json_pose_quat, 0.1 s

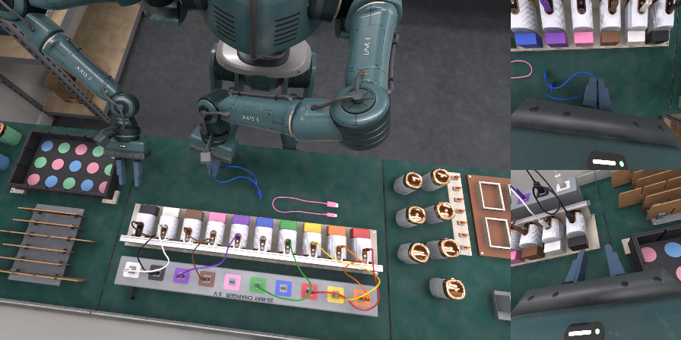R 415 -323 84, 79 2 -62, 2 -100 -1, 34. L 369 -87 124, 39 -10 -92, -25 -97 -1, 1. Base. Camera 606 63 825, -34 -5 -94, -13 99 -1
{"right": {"position": [0.415, -0.323, 0.084], "rotation": [0.007, -0.899, -0.006, -0.438], "gripper": 0.034}, "left": {"position": [0.369, -0.087, 0.124], "rotation": [0.023, 0.971, -0.124, 0.204], "gripper": 0.001}, "base": [0.000, 0.000, 0.000]}

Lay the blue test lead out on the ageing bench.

{"left": {"position": [0.360, -0.124, 0.077], "rotation": [0.025, 0.971, -0.124, 0.205], "gripper": 0.000}}
